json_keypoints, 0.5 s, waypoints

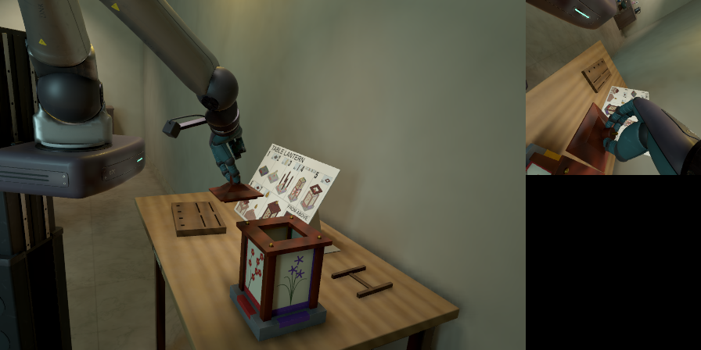R 375 95 1083, 38 19 -91, -45 89 0, 16, tips 15 29 124, 24 59 125, 6 60 125, -10 42 56, -22 42 51. Base. Camera 507 -671 1294, -8 96 -26, 99 10 7
{"arm": {"points": [330.2, 72.6, 1191.8, 383.5, 79.4, 1083.0, 367.3, 111.3, 1082.9], "thumb": [15.0, 28.9, 124.2], "index": [24.3, 58.9, 125.3], "middle": [6.2, 60.4, 125.1], "ring": [-10.3, 42.0, 56.0], "little": [-21.9, 41.6, 51.2]}, "base": [0.0, 0.0, 0.000]}

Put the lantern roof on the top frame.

{"arm": {"points": [441.2, 1.2, 1184.3, 489.8, 18.4, 1075.4, 478.9, 36.3, 1075.4], "thumb": [16.9, 50.5, 117.2], "index": [22.0, 48.7, 121.5], "middle": [5.6, 50.2, 120.3], "ring": [-10.1, 41.9, 56.1], "little": [-21.6, 41.6, 51.2]}, "base": [-0.2, 0.0, 0.000]}
